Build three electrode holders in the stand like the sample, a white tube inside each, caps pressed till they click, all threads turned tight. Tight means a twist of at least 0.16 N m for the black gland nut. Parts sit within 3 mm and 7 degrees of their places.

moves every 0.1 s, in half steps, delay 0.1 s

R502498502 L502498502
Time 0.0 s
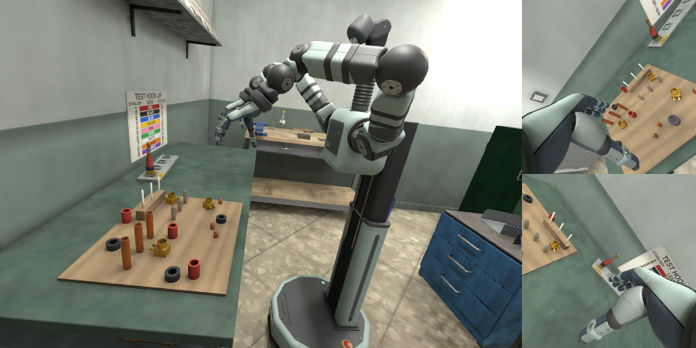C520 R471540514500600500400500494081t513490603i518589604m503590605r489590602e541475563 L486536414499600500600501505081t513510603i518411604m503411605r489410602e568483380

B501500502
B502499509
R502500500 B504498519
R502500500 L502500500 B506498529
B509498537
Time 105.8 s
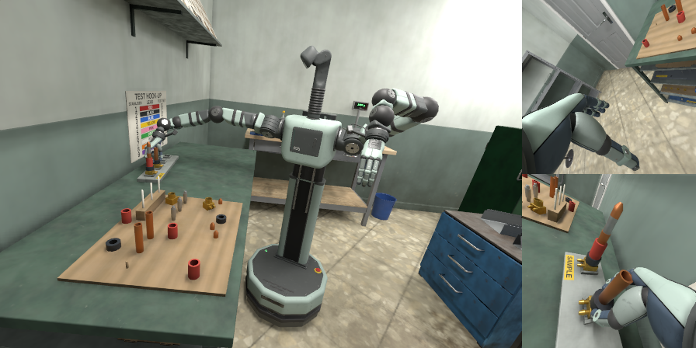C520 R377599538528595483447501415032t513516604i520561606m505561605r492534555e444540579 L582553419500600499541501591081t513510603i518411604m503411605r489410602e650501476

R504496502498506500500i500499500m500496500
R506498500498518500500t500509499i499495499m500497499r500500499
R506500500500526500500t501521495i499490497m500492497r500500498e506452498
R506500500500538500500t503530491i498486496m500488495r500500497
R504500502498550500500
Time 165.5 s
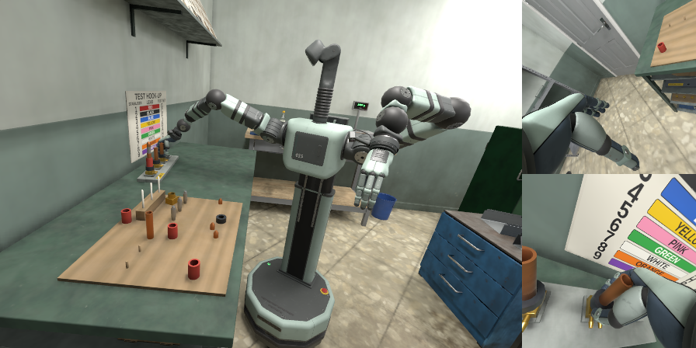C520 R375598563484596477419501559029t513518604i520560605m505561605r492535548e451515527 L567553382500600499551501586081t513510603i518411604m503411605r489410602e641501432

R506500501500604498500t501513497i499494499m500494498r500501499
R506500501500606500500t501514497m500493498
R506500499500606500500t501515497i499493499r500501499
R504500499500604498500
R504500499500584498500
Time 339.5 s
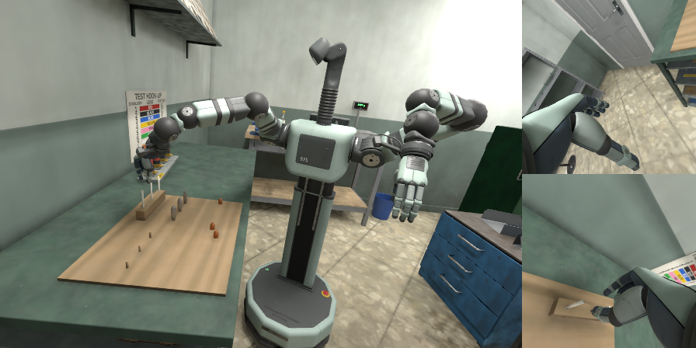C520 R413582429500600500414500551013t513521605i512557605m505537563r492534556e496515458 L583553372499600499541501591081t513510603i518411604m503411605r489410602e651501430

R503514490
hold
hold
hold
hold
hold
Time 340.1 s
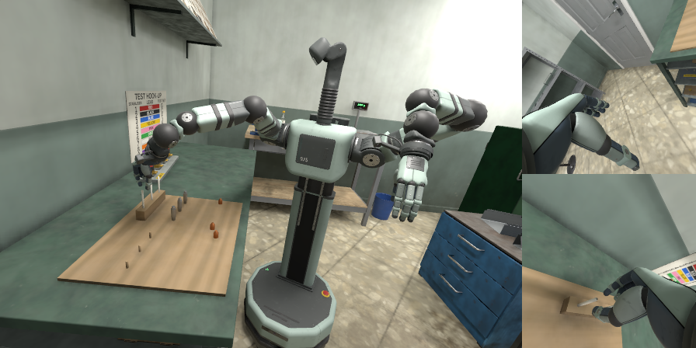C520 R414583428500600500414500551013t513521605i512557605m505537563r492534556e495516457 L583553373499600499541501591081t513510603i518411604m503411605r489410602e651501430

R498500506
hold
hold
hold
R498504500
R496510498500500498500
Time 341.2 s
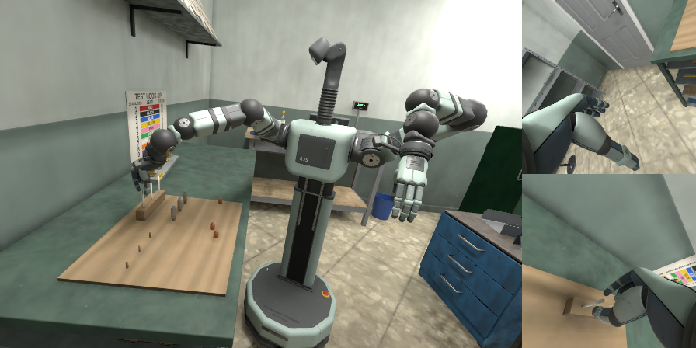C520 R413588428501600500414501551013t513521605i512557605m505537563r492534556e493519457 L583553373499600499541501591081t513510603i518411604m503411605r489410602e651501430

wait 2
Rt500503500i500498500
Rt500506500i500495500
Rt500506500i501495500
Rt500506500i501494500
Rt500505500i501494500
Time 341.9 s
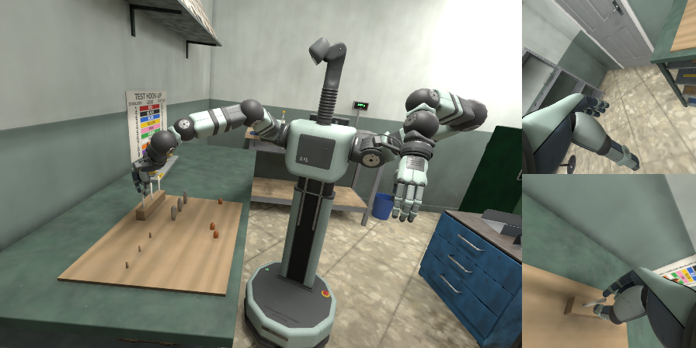C520 R413588428501600500414501551005t513527605i513552606m505537563r492534556e493519457 L583553373499600499541501591081t513510603i518411604m503411605r489410602e651501430

Rt500501499i500498499
Rt500506498i500494498m500500498r500500498
Rt500501500i500499500m499500500r500500499
Rt500501500i500499500m499500500
Rt500503499i500497499m500500498r500500499
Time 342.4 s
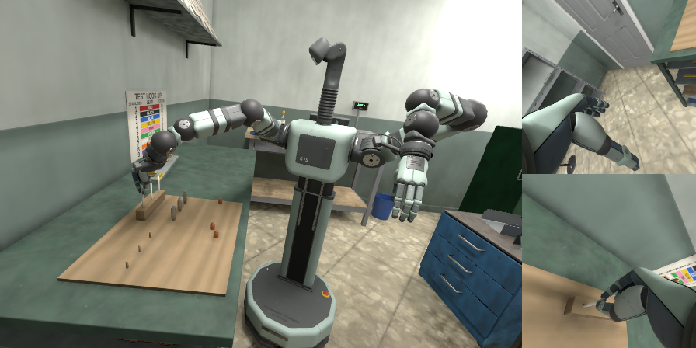C520 R413588428501600500414501551000t513530604i514547605m505537562r492534555e493519457 L583553373499600499541501591081t513510603i518411604m503411605r489410602e651501430

R500498504r500500498
R500492504t500505499i500496499m501500497
R500482502t500504499m500500497r500500498
R502470502i501496499r500500498
R502460504m500500497r500500498
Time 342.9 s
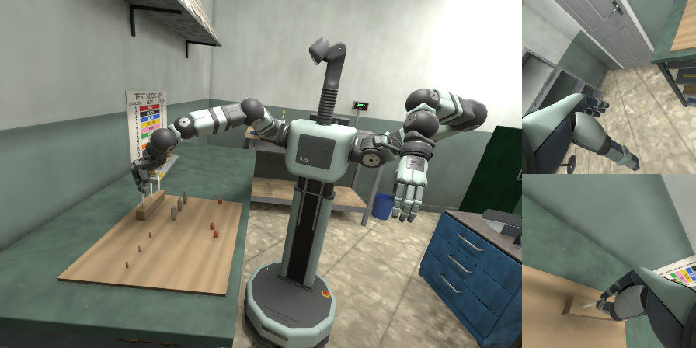C520 R413585428501600500414501551000t513531604i514547605m505537558r492534552e493518457 L583553373500600499541501591081t513510603i518411604m503411605r489410602e651501430

R500452504r500501498
R500452504t501504499
R500468504
hold
R500498502
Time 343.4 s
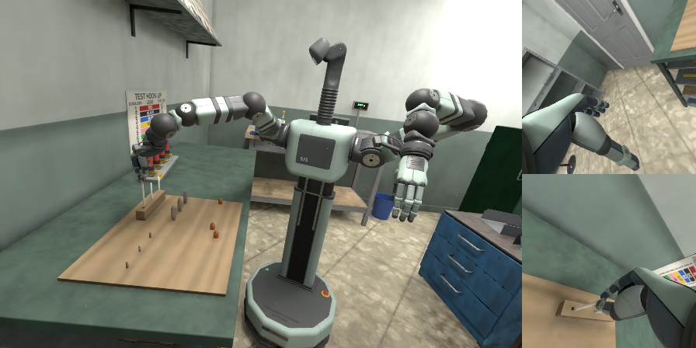C520 R413576428501600500414501551000t513532604i514547605m505537556r492535550e494513459 L583553373499600499541501591081t513510603i518411604m503411605r489410602e651501430

hold
R500496504
R497476514500498500500
R492452529
R486430549500496500500
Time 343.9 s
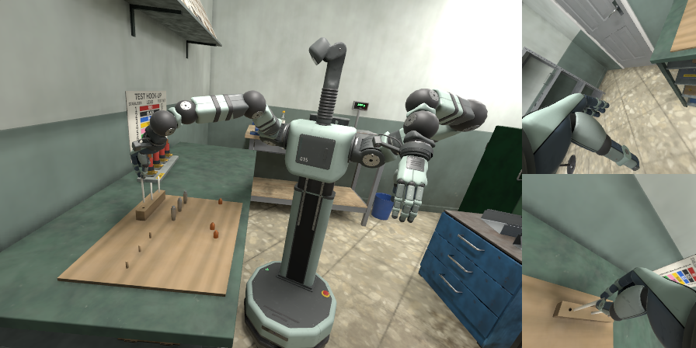C520 R411570431501600500413501550000t513532604i514547605m505537556r492535550e495510460 L583553373500600499541501591081t513510603i518411604m503411605r489410602e651501430

R481426568500494500500
R475434586500492500500
R470454597500492500500e504470520
R466468603500492500500
R466474605500490500500
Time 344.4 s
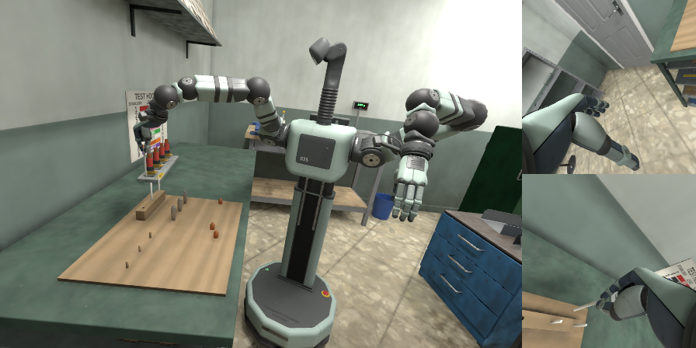C520 R405557452501600500410501544000t513532604i514547605m505537556r492535550e496500466 L583553373499600499541501591081t513510603i518411604m503411605r489410602e651501430

R467474609500490500500
R467476609500492500500
R467476609500492500500
R466476607500490500500
R466476607500490502500
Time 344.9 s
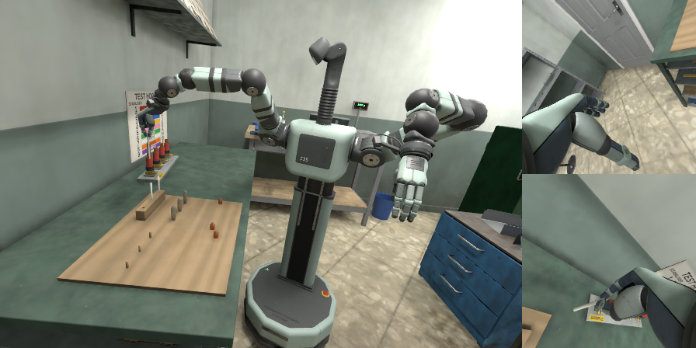C520 R395550482501600500406501535000t513532604i514547605m505537556r492535550e490494475 L583553373499600499541501591081t513510603i518411604m503411605r489410602e651501430

R468476605500492502500
R468476607500492500500e460488549
R468476607500490500500e456490554
R466476607500490500500
R468480605500492500500
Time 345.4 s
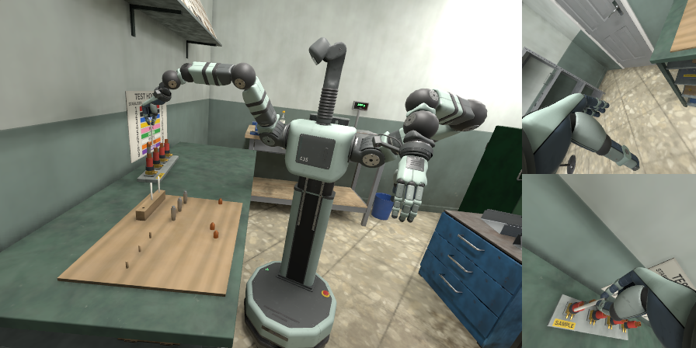C520 R387544507501600500404501527000t513532604i514547605m505537556r492535550e480490490 L583553373499600499541501591081t513510603i518411604m503411605r489410602e651501430

R468502605500492500500
R470522601500490502500
R470538599500492502500
R473544592500492500500
R480546570500494500500
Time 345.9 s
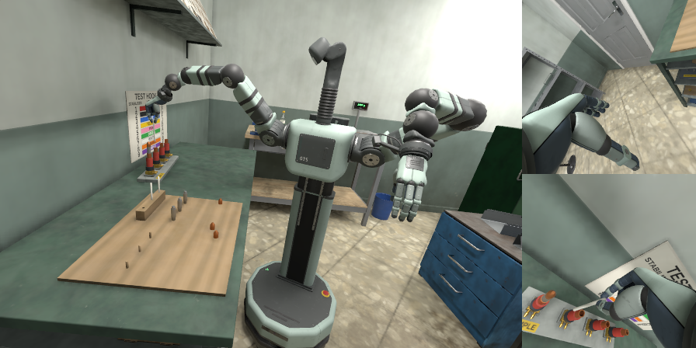C520 R378552535501600500402501519000t513532604i514547605m505537556r492535550e468492508 L582553373500600499541501591081t513510603i518411604m503411605r489410602e651501430

R487540543
R498524520
hold
R504498500
hold
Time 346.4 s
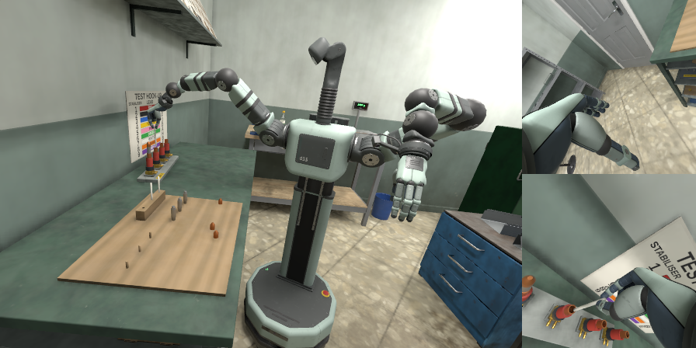C520 R376556539501600500402501519000t513532604i514547605m505537556r492535550e465495511 L582553373500600499541501591081t513510603i518411604m503411605r489410602e650501430

hold
hold
R504498500
R504498500500498500500
R504496500
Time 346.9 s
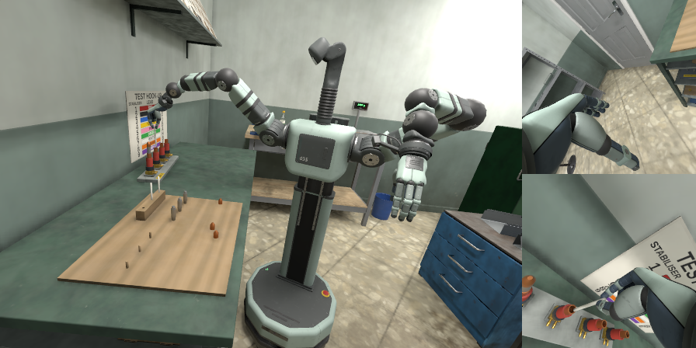C520 R376557539501600500402501518000t513532604i514547605m505537556r492535550e465495511 L582553373500600499541501591081t513510603i518411604m503411605r489410602e650501430

hold
hold
hold
R504502500500500504500
R506506498501500508500
R506510498
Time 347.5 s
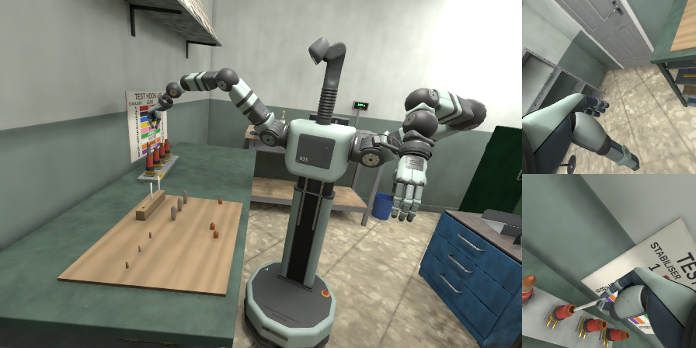C520 R377557539498600500402498518000t513532604i514547605m505537556r492535550e465494510 L582553373500600499541501591081t513510603i518411604m503411605r489410602e650501430

R504512498
R502518502
R502524504
R502530502
R502536500e487520487
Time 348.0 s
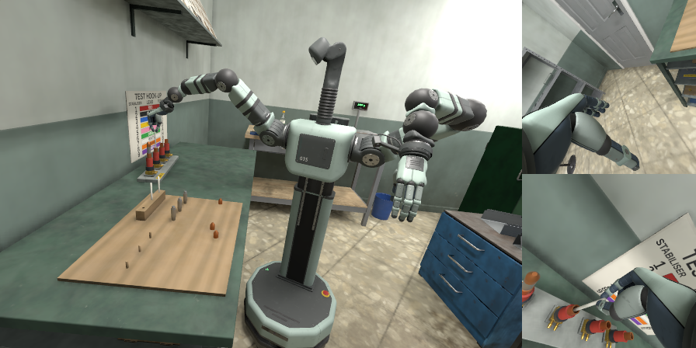C520 R377562539497600500402497518000t513532604i514547605m505537556r492535550e464496509 L582553373500600499541501591081t513510603i518411604m503411605r489410602e650501430

R504542500
R504546502
R504542502
R504538502t502504499
R504532502
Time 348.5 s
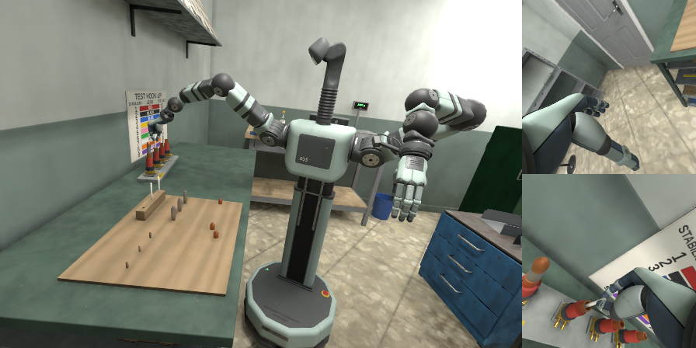C520 R377574538497600500402497518000t513532604i514547605m505537556r492535550e460501507 L582553373500600499541501591081t513510603i518411604m503411605r489410602e650501430

R502524500
R502516500
R502510502
hold
hold
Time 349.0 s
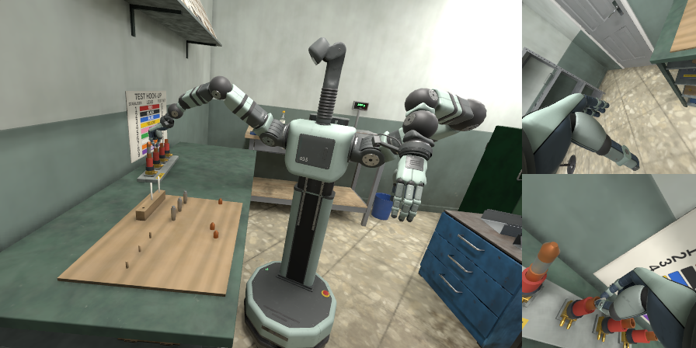C520 R377579539498600500402497518000t514532604i514547605m505537556r492535550e459503506 L582553373500600499541501591081t513510603i518411604m503411605r489410602e650501430

hold
R504498500
Rt500503499i500497499
R502500500t500501500i500499500
R502502502t500499500i500501500
hold
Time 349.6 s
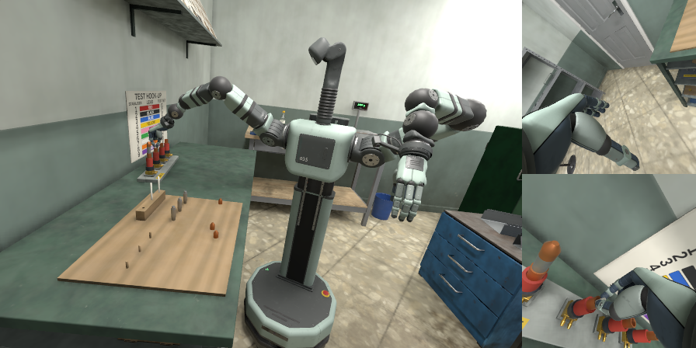C520 R377580538497600500402497518000t514531604i514547605m505537556r492535550e459503506 L582553373500600499541501591081t513510603i518411604m503411605r489410602e650501430

Rt500499500i500501500
R504496502t500499500i500501500
R504494502t500497500i499503500
R502486500t500493500i500507500m500500502r500500502
R504476498t499493500i499508500r500499503
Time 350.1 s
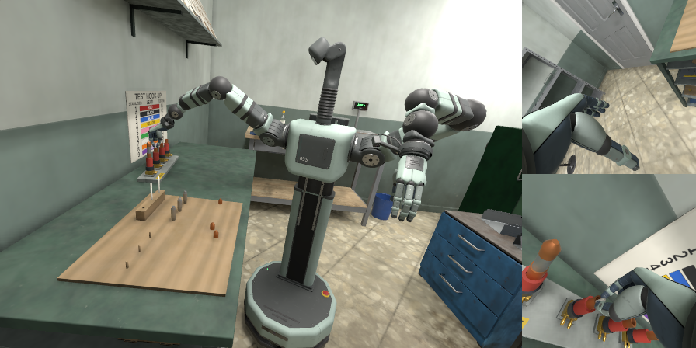C520 R377579539498600500402498518002t514528604i514549605m505537556r492535550e459503506 L582553373500600499541501591081t513510603i518411604m503411605r489410602e650501430

R511460481t499494500r500499504
R519448460m500500502
R529444433r500500502
R537448413i500501500m500500502
R540458402500500498500m500500502r500500501
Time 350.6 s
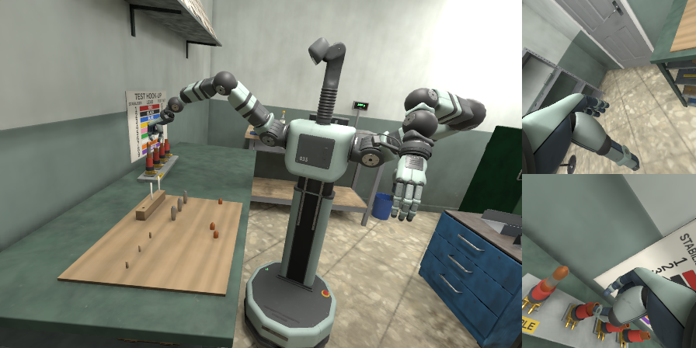C520 R381568528497600500402497518013t513522604i513557605m505537559r492534554e469496497 L582553373500600499541501591081t513510603i518411604m503411605r489410602e650501430

R540470400
R540492400m500500502
R540512400e549510430
R540522400500500498500e545518432
R540524398m500500501
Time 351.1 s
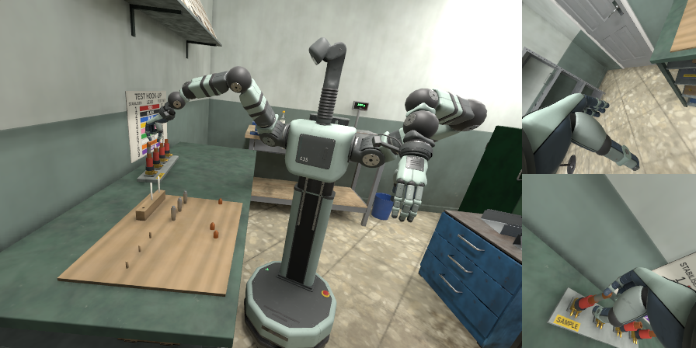C520 R393566499498600501402498518013t513521604i513557605m505537562r492534555e482495480 L583553373500600499541501591081t513510603i518411604m503411605r489410602e651501430

R542524398
R542524398
R540524398498500498500
R540526398
R538524401
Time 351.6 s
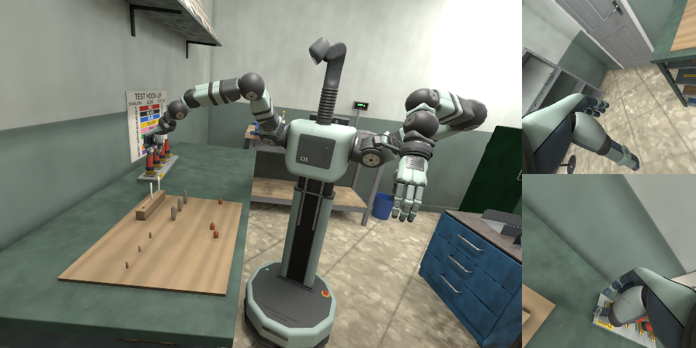C520 R402572474500600500402500518013t513521604i513557605m505537562r492534555e494500467 L583553373500600499541501591081t513510603i518411604m503411605r489410602e651501430

R540524398
R540524398e533532465
R539526405500500498500e528534470
R528532430
R519534456
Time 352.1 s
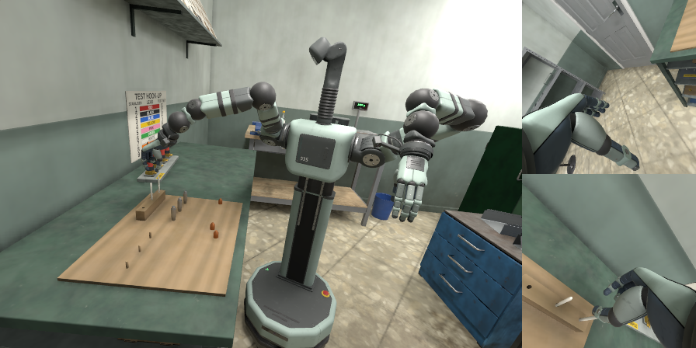C520 R412579448501600500402500518013t513521604i513557605m505537562r492534555e503507460 L583554373499600499541501591081t513510603i518411604m503411605r489410602e651501430

R507522481
hold
R500500504
hold
R500500502
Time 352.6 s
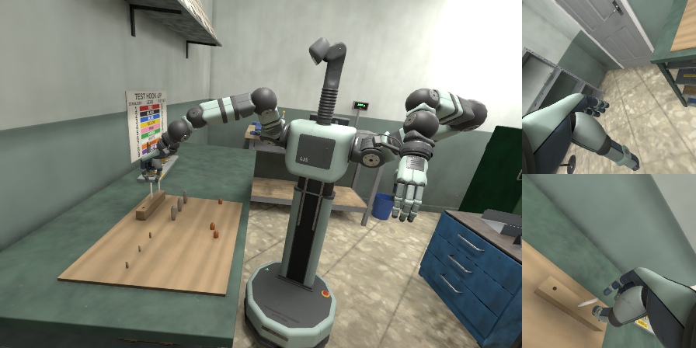C520 R414583444501600500402501518013t513521604i513557605m505537562r492534555e503509459 L583553373499600499541501591081t513510603i518411604m503411605r489410602e651501430

R498504500
R494512500
R494516502
R496518502
R500516502
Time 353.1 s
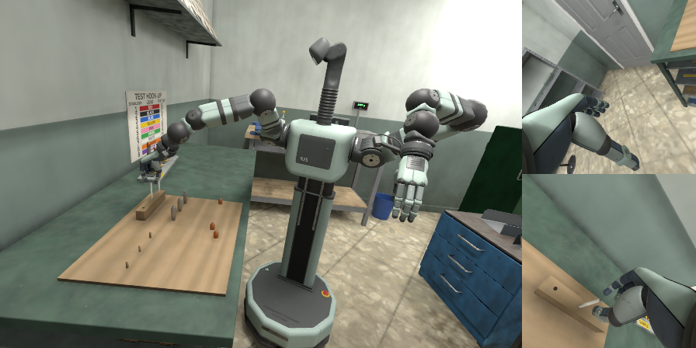C520 R413587444501600500402501518013t513521604i513557605m505537562r492534555e501511458 L583553373499600499541501591081t513510603i518411604m503411605r489410602e651501430

R500512502
hold
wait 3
Rt500501500i500499500
R502500502t500504500i500496500
hold
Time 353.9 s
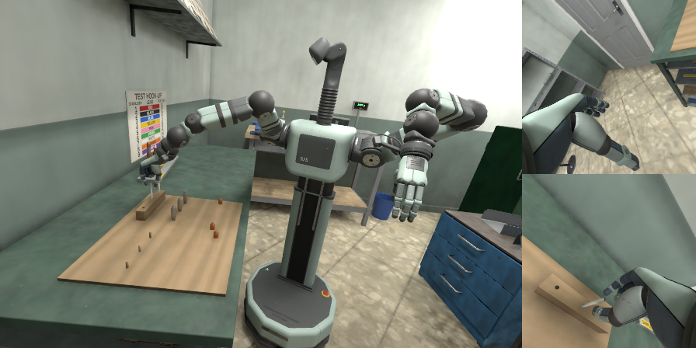C520 R413588443501600500402501518011t513523604i513556605m505537562r492534555e501511458 L583553373499600499541501591081t513510603i518411604m503411605r489410602e651501430

Rt500504500i500496500
Rt500504500i500496500
Ri500496500
Rt499504500i500495500
Rt499504500i500496500
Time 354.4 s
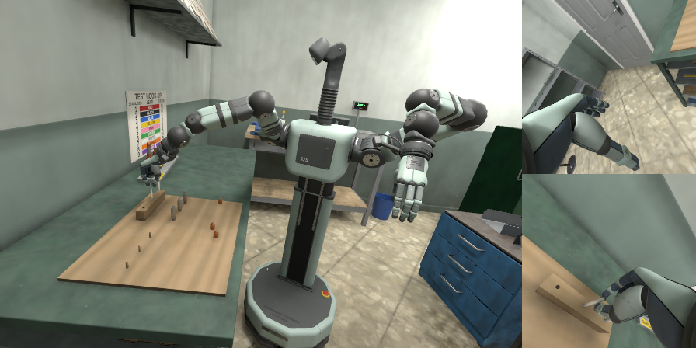C520 R413588443501600500402501518003t513528604i513550605m505537562r492534555e501511458 L583553373499600499541501591081t513510603i518411604m503411605r489410602e651501430

Rt500502499
Rt501505498i501494498m500500498r500500498
R500498502t500500501i500499500m499500500r500500501
R500490502t500503500i501496499m500500499r500500499
R500482502t500504499m500500498r500501498
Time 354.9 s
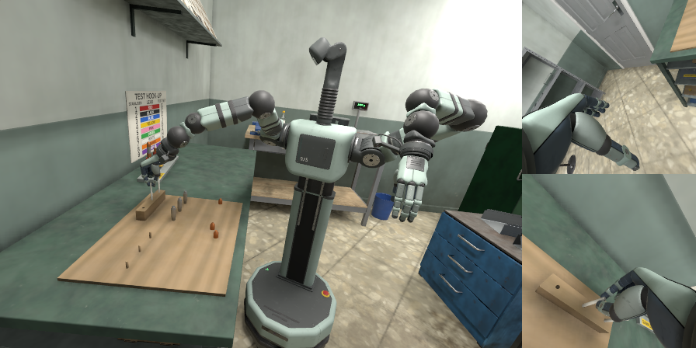C520 R413588443501600500402501518000t513530604i513547605m505537562r492534555e501511458 L583553373499600499541501591081t513510603i518411604m503411605r489410602e651501430

R500470504t501506498i501495498r500500497
R500460504m500500497
R500452504t500504499m500500497r500500498
R500452502i500496499
R500468502m500500498
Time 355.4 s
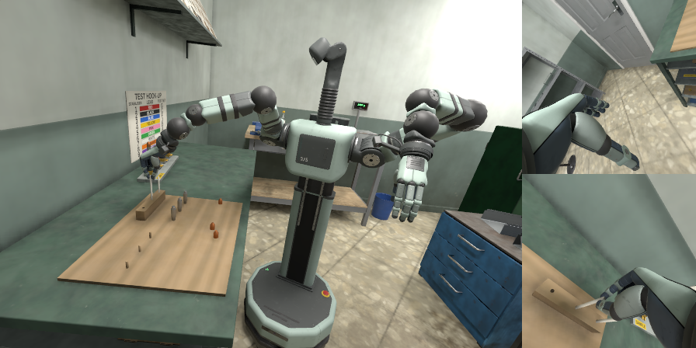C520 R413579444501600500402501518000t513532604i514546605m505537558r492534551e503506460 L583553373499600499541501591081t513510603i518411604m503411605r489410602e651501430

hold
hold
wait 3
R500500504t501504499i501497499
Rm500500501
hold
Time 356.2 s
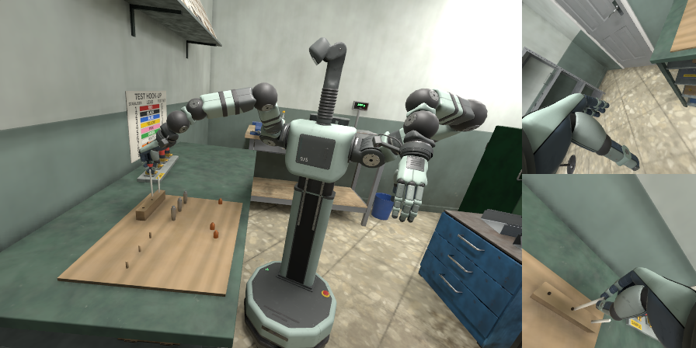C520 R413576444501600500402501518000t513532604i514546605m505537556r492534551e503505461 L583553373499600499541501591081t513510603i518411604m503411605r489410602e651501430

hold
R495474514
R492448529
R486426551
R480422572
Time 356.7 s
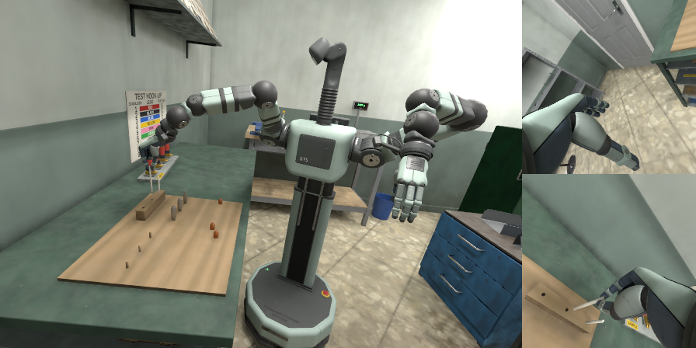C520 R411567449501600500402501518000t513532604i514547605m505537557r492534551e503500464 L583553373499600499541501591081t513510603i518411604m503411605r489410602e651501430

R471438591e484470529
R468466603
R465484609
R465492609
R465492613
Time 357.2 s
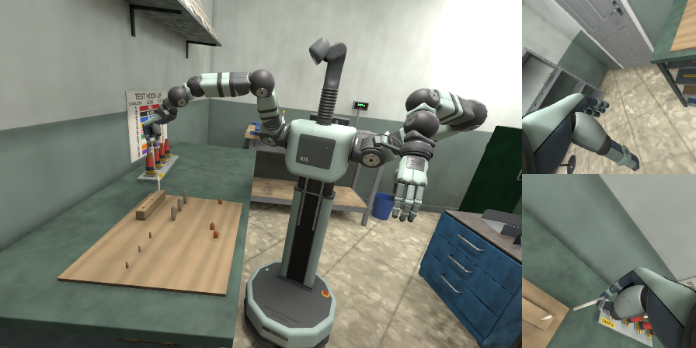C520 R403558472501600500402501518000t513532604i514547605m505537557r492534551e496493473 L583553373499600499541501591081t513510603i518411604m503411605r489410602e651501430

R465492613
R465492615
R465494611
R465494611
R465494611e448498554
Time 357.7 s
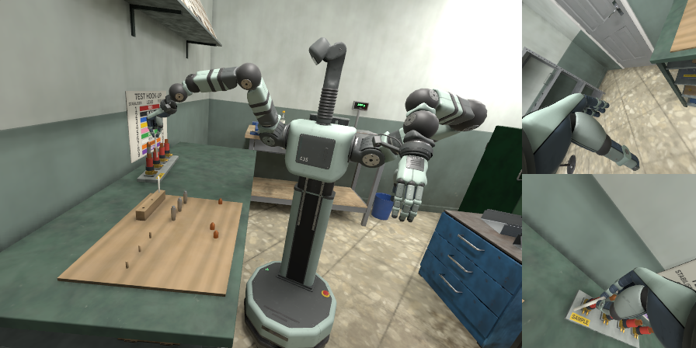C520 R393556504501600500402501518000t513532604i514547605m505537557r492534551e483489487 L583553373499600499541501591081t513510603i518411604m503411605r489410602e651501430

R467492611
R467492613
R467494613
R467494613
R467492613
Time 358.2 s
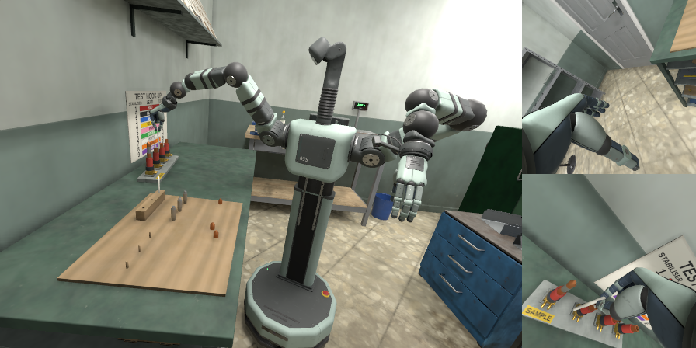C520 R384555530501600500402501518000t513532604i514547605m505537557r492534551e471490506 L582553373500600499541501591081t513510603i518411604m503411605r489410602e651501430

R467492611
R467492609
R468494605
R476508582
R486520555
